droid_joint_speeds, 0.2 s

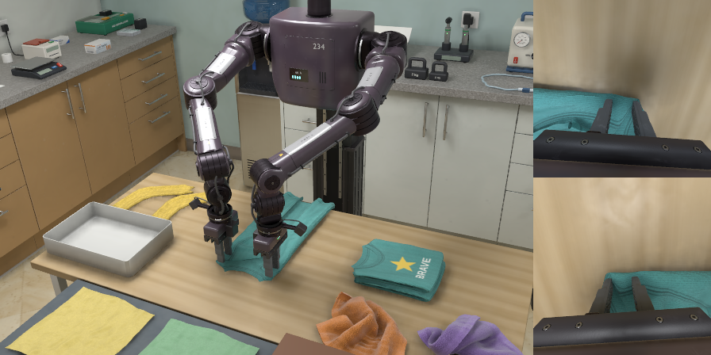R joints 74 8 -101 48 -69 -3 41, 573 -81 20, 0 0 -100, -100 0 0, 29. L joints 76 6 -106 46 -68 2 43, 578 73 22, 0 0 -100, 100 0 0, 30. Torso joints 811. Base. Camera 1690 683 985, -77 -42 -47, -46 89 -5

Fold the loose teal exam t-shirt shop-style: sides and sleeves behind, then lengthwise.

[0.00, 0.02, 0.00, 0.03, 0.00, -0.01, 0.01, 0.74, 0.00, 0.00, 0.00, 0.00, 0.00, 0.00, 0.00, 0.73, 0.000, 0.000, 0.000, 0.00]
